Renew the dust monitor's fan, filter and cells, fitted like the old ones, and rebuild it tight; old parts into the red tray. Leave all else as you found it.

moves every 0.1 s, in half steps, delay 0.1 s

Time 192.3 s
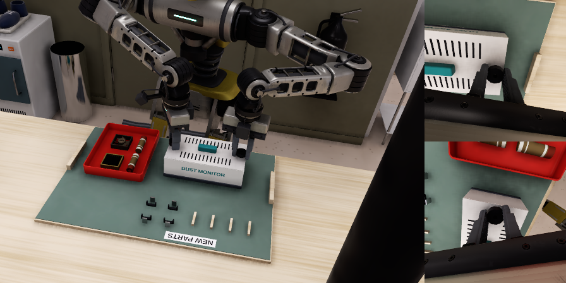C538 R490673468500600500475500597025e437597513 L535674461500600501594500466025e602620488

R500500500500530500500 L500500500500546500500
R500500500500530500500 L500500500500548500500
R500500500500520500500 L500500500500548500500
L500500500500544500500
L500500500500530500500
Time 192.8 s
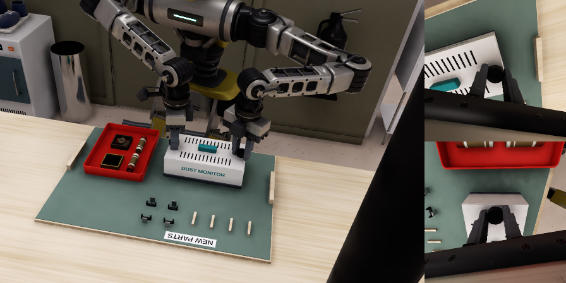C538 R490673468500600500492500600025e438597513 L535674461500600500574500433026e602621488

hold
hold
R499500498498524501500
R499500498500540500500
R500500500500530500500
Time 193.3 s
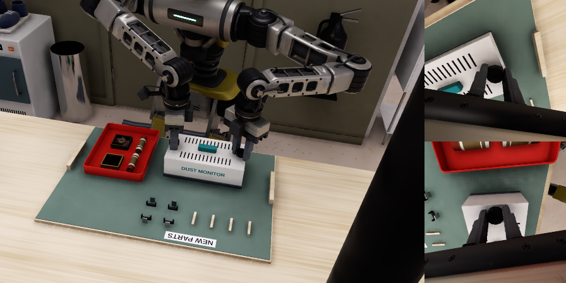C538 R490673468499600500506500600025e438596513 L535674461500600500571500429026e602621488

hold
hold
R500500500499506498513 L500500500500504500512
hold
hold
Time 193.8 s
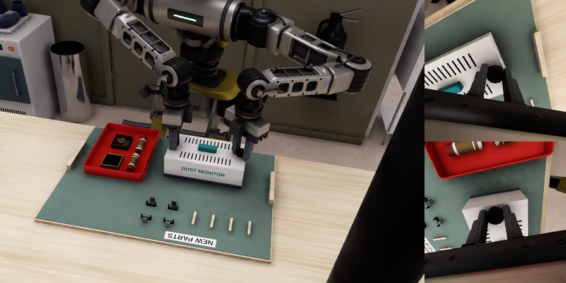C538 R490673468500600500511500599038e438596513 L535674461500600500570500428038e602621488

hold
R500498500 L500498500
R500486500 L500486500
R500472500 L500468500500498500500
R499452503500498500500e500470509 L504448500500494500500
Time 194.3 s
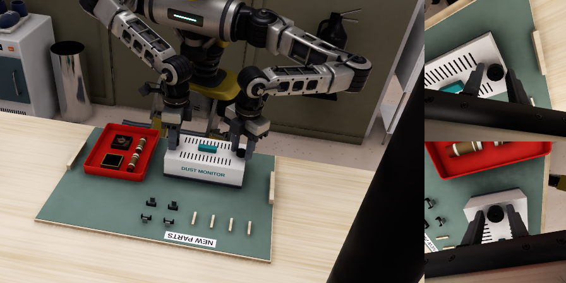C538 R490670468500600500512500599038e438595514 L535670461500600500570500428038e602620488

R496436506501494502500 L513432500500488500500
R486432518501486502500 L538430500500468500500
R472438534500474500532 L558438501500448500532
R458450551500460500500 L564450500500442500500
R452464561500450500500 L562460499500446500500
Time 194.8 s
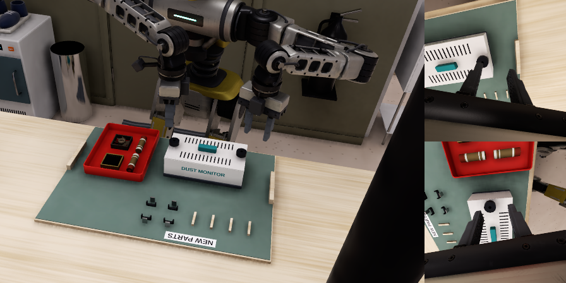C538 R484654475500600499492501600070e429584519 L546653461500600500590500457070e607616495

R453474558500452500500e435476536 L547474500500458500500
R458480551503458501500e447482532 L530484499500472500500
R469486537503470501500 L515492499
R480492523503482501500 L504498500499496498500
R492498511500490500500
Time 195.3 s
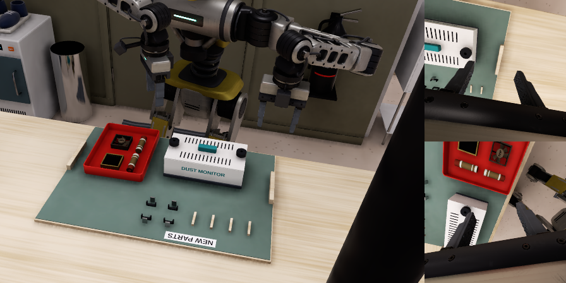C538 R474648487500600500459500591070e415580527 L554649461500600500598500479070e611615500

R499500503
R500500500
hold
hold
hold
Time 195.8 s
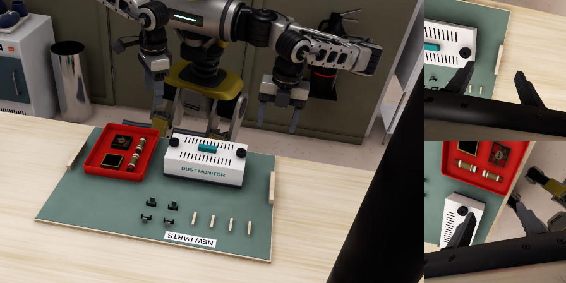C538 R474648488500600499457501590070e415580527 L554649461500600499598500479070e611615500

hold
hold
hold
hold
hold
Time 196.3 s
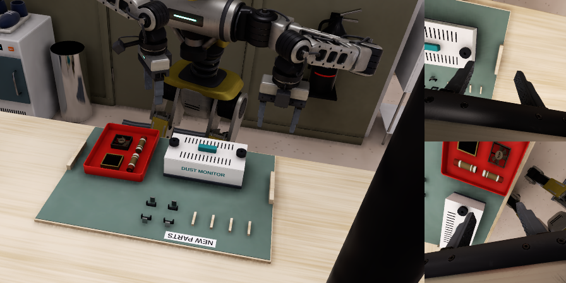C538 R474648488500600499457501590070e415580527 L554649461500600499598500479070e611615500

done
